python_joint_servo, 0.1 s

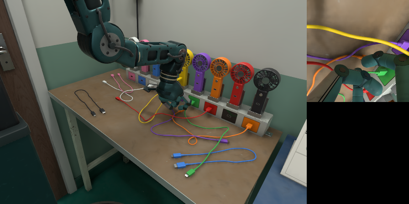R joints 7 6 76 0 -97 1, 440 -46 21, 43 -6 -90, 89 -13 43, 24, tips 0 29 105, 14 8 137, -14 8 137. Torso joints 831. Base. Camera -111 -419 439, 64 58 -50, 68 -73 1
arm.servo_j([0.126, 0.110, 1.328, 0.006, -1.688, 0.019])
arm.gripper.move(0.024)
arm.move_thumb(0.000, 0.029, 0.105)
arm.move_index(0.014, 0.008, 0.137)
arm.move_middle(-0.014, 0.008, 0.137)
torso.move(0.831)
base.move(0.000, 0.000, 0.000)

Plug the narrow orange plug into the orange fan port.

arm.servo_j([0.127, 0.133, 1.240, 0.009, -1.616, 0.026])
arm.move_index(0.013, 0.008, 0.137)
arm.move_middle(-0.013, 0.008, 0.137)
base.move(0.000, 0.000, -0.001)
